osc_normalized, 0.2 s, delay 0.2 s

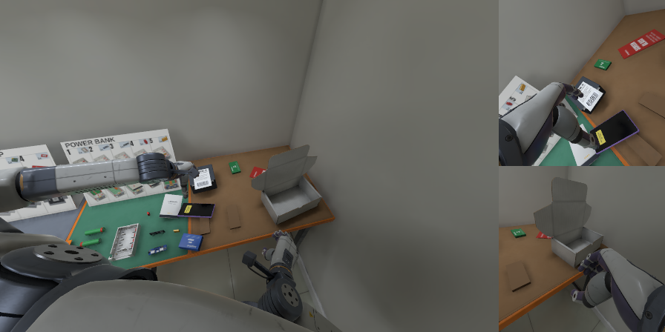R 339 19 102, 34 39 -86, 89 -42 17, 40, tips 15 20 124, 21 74 125, 4 74 125, -12 75 122, -27 77 109. L 433 369 174, -1 0 -100, -98 -21 1, 92, tips 15 8 124, 23 -98 125, 6 -101 125, -10 -40 67, -21 -39 60. Base. Camera 126 25 692, 66 22 -72, 31 -95 0

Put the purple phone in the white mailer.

[0.000, 0.000, 0.000, 0.000, 0.000, 0.000, 0.18, 0.000, 0.000, 0.000, 0.000, 0.000, 0.000, 0.000, 0.000, 0.000, 0.000, 0.000, 0.000, 0.000, 0.000, 0.000, -0.048, 0.016, -0.173, -0.021, 0.062, 0.021, -0.71, 0.000, 0.000, -0.002, 0.001, 0.001, -0.005, 0.000, -0.003, -0.006, 0.000, 0.000, 0.000, 0.000, 0.000, 0.000, 0.000, 0.000, 0.000]
